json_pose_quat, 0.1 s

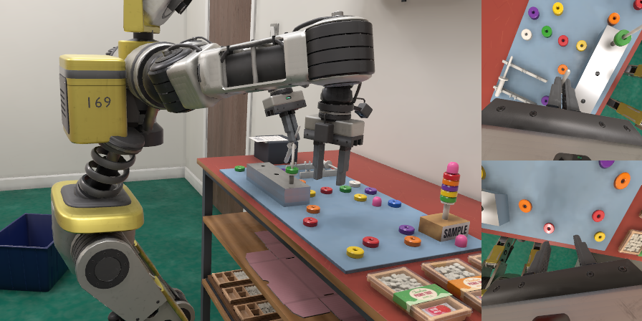R 357 -256 127, 0 0 -100, 36 -93 0, 44. L 471 65 139, 17 -34 -93, -98 -15 -12, 5. Base. Camera -208 -993 386, 43 87 -25, 90 -43 4
{"right": {"position": [0.357, -0.256, 0.127], "rotation": [0.001, -0.983, -0.183, 0.001], "gripper": 0.044}, "left": {"position": [0.471, 0.065, 0.139], "rotation": [0.074, 0.738, -0.646, 0.179], "gripper": 0.005}, "base": [0.000, 0.000, 0.000]}

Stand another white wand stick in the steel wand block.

{"right": {"position": [0.352, -0.293, 0.107], "rotation": [-0.001, -0.983, -0.182, 0.002]}, "left": {"position": [0.449, 0.059, 0.149], "rotation": [0.137, 0.731, -0.630, 0.225], "gripper": 0.000}}
